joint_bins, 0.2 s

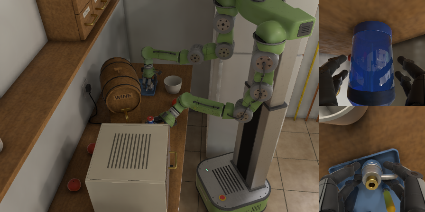R joints 34 -7 64 34 36 -111 -47, 454 -445 35, 0 0 -100, 65 76 0, 47, tips 18 -31 146, 18 31 146, -18 31 147, -18 -31 147. L joints -36 -4 13 86 110 71 133, 580 41 84, 83 22 -50, -26 97 0, 106, tips 18 61 147, 18 -61 147, -18 -61 147, -18 60 146. Torso joints 819. Base. Camera 849 1197 1286, -20 -74 -65, -95 30 -4

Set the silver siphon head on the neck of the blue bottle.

128 129 127 127 128 128 128 89 128 130 128 128 126 128 128 125 128 128 131 128 128 129 128 127 128 128 128 214 128 128 128 128 128 128 128 128 128 128 128 128 128 128 128 128
